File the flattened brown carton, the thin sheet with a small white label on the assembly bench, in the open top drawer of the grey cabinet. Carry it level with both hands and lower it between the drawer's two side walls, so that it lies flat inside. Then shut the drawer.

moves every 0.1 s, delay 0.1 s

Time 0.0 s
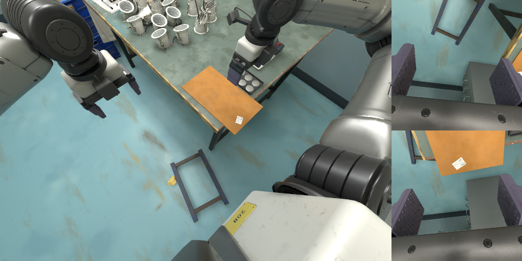C569 R534587331500600500574500567094e615554329 L447582301500600500574500567094e404547232

hold
B500501496
B500505486
B500511471
B500516456
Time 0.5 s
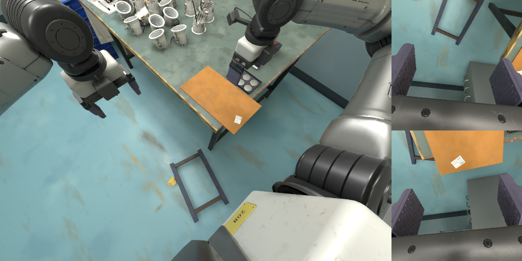C569 R534587331500600500574500567094e614554330 L447582301500600500574500567094e404547231

B499520444
B498524435
B497527428
B496528424
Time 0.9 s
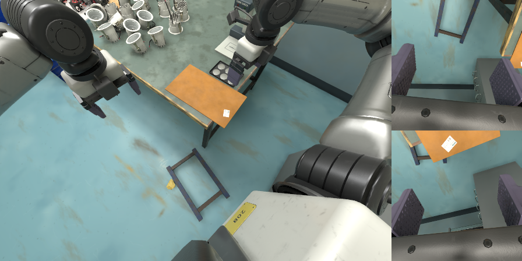C569 R535587331500600500574500567094e613555332 L447582301500600500574500567094e404547230

B494527424
B492526426
B492524432
B492520440
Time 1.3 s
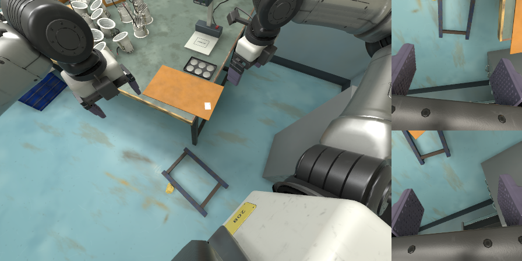C569 R535587331500600500574500567094e612555333 L447582301500600500574500567094e404547231

B492515452
B494511465
B497507479
hold
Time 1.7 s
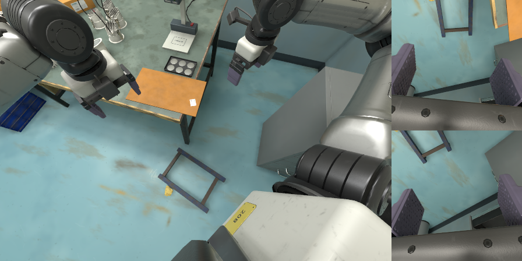C570 R535587331500600500574500567094e614554330 L447582301500600500574500567094e404547232

hold
hold
hold
hold
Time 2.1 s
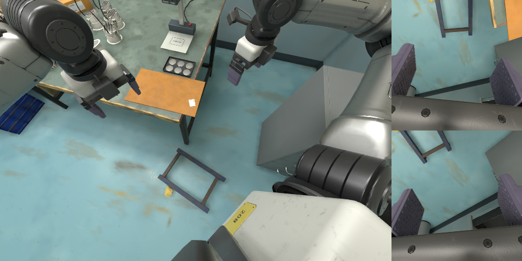C569 R534587331500600500574500567094e615554329 L447582301500600500574500567094e404547232

hold
hold
hold
R496503502500499500500 L501502500500499500470
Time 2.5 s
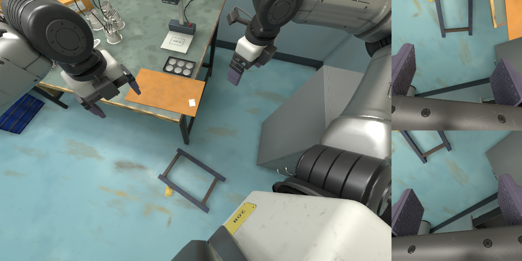C569 R534587331500600500574500567094e615554329 L447582301500600500574500567094e404547232

R489506504500498500500 L501504500
R479511508500496500500 L502508500500497500500
R470516512500493500500 L503511501501496499500
R461521516500491500500 L505516501501494499500
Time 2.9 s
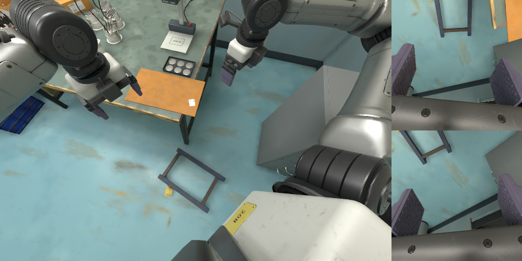C569 R528590333500600500571500570094e611552331 L448584301500600500572500570092e404548233

R456523518500491500500 L506519501501493499500
R454525519500490500500e454488518 L507523500501492500500
R454525519500490501500e452490515 L508526501502490499500
R453525519500490501500 L509528501502489499500
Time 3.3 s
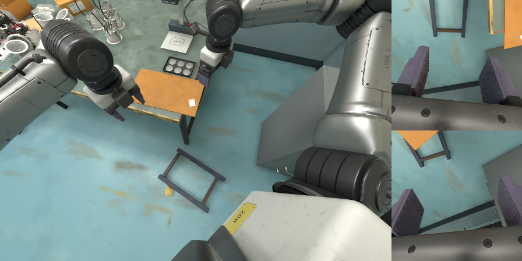C569 R510600341501600500560500580094e594548339 L450593301501600502564498577064e404552233

R453525519501490501500 L509529501502490499500
R453525519501490501500 L508528501502490499500
R454525519500490501500 L508528500502490499500
R454525519500490500500 L508528500502490499500e501512503
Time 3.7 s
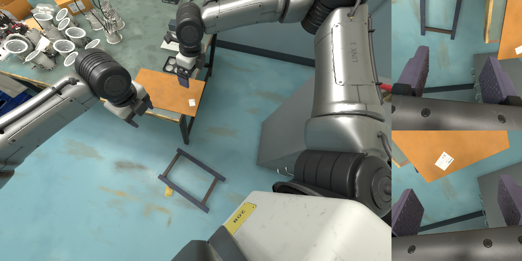C569 R491611349500600500548500587094e573547344 L454604302502600505551495586064e404558235

R454525519501490500500 L509528501502490499500
R453525518501490501500e449512500 L508528501502489499500
R453526517500491501500 L508528501501490498500
R454528516500492501500 L508525501501491499500
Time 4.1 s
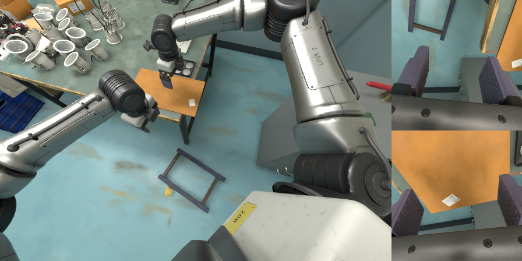C569 R471622356500600500535500594094e552553345 L457616302502600508538492592064e404564236

R456530513500492500500 L507522501501492499500
R461530509501494500500 L506517500502494499500
R468527504501496501500 L504514500501495499500
R478521501 L502509500501496500500
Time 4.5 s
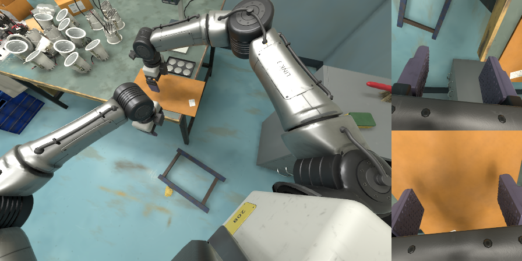C569 R454634360501600500526500597094e532563342 L460625303503599510528490596064e405570237

R488513500 L502505500
R495506500
hold
R500500500
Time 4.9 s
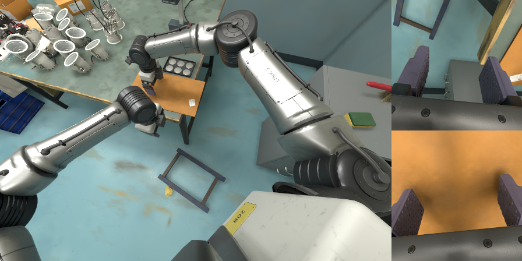C569 R449639360500600500525500597094e525568340 L461627303502599510525489596064e405572238

L500500500
hold
R500502500
R500503501
R500505500
R500505500
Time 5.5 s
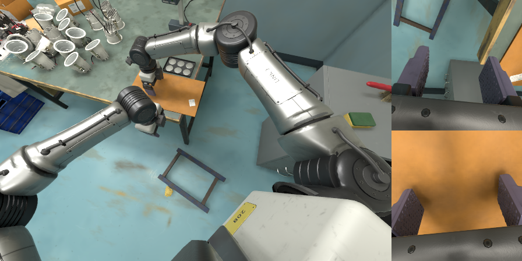C569 R449640360500600500525500597094e525568340 L461627303502599510525489596064e405572238

R500506500e497499499
R500505500e497499500
R500505500
R500506500
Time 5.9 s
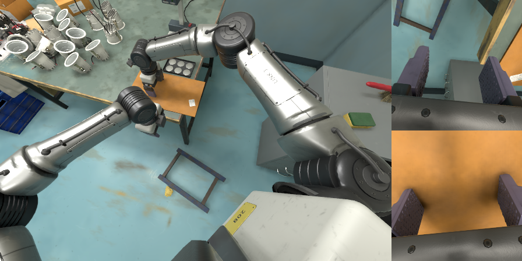C569 R449642360500600500525500597094e524568339 L461627303502599510525489596064e405571238

R500500500 L500500500
hold
hold
hold
